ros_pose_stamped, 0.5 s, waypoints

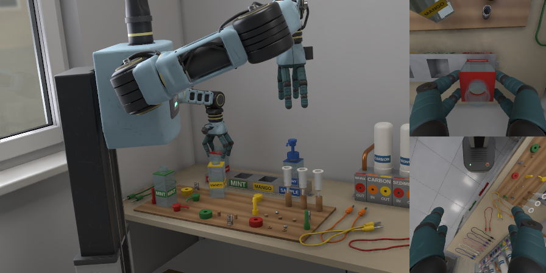R 411 -17 1257, 0 0 -100, 0 100 0, 112, tips 19 -66 131, 19 66 131, -19 66 131, -19 -66 131. L 211 725 923, 1 0 -100, -82 58 0, 51, tips 19 33 131, 19 -34 131, -19 -34 131, -19 33 131. Base. Camera 234 -1265 1482, -4 97 -24, 100 2 -8
right_pose: {position: {x: 0.4113, y: -0.0171, z: 1.2565}, orientation: {x: 0.000, y: -1.000, z: 0.001, w: 0.001}}
right_gripper: {position: 0.1117}
right_thumb: {thumb_x: 0.0186, thumb_y: -0.0658, thumb_z: 0.1312}
right_index: {index_x: 0.0186, index_y: 0.0657, index_z: 0.1312}
right_middle: {middle_x: -0.0186, middle_y: 0.0657, middle_z: 0.1312}
right_ring: {ring_x: -0.0186, ring_y: -0.0657, ring_z: 0.1312}
left_pose: {position: {x: 0.2108, y: 0.7248, z: 0.9231}, orientation: {x: -0.460, y: 0.888, z: -0.001, w: 0.003}}
left_gripper: {position: 0.0508}
left_thumb: {thumb_x: 0.0186, thumb_y: 0.0329, thumb_z: 0.1306}
left_index: {index_x: 0.0186, index_y: -0.0342, index_z: 0.1311}
left_middle: {middle_x: -0.0186, middle_y: -0.0338, middle_z: 0.1311}
left_ring: {ring_x: -0.0186, ring_y: 0.0332, ring_z: 0.1310}
base: {forward: 0.0000, left: 0.0000, turn_left: 0.000}

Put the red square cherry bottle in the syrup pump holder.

right_pose: {position: {x: 0.4111, y: -0.0173, z: 1.2566}, orientation: {x: 0.000, y: -1.000, z: 0.000, w: 0.001}}
left_pose: {position: {x: 0.2110, y: 0.7245, z: 0.9226}, orientation: {x: -0.460, y: 0.888, z: 0.001, w: 0.005}}
left_gripper: {position: 0.0770}
left_thumb: {thumb_x: 0.0186, thumb_y: 0.0463, thumb_z: 0.1304}
left_index: {index_x: 0.0186, index_y: -0.0468, index_z: 0.1311}
left_middle: {middle_x: -0.0186, middle_y: -0.0466, middle_z: 0.1311}
left_ring: {ring_x: -0.0186, ring_y: 0.0458, ring_z: 0.1310}
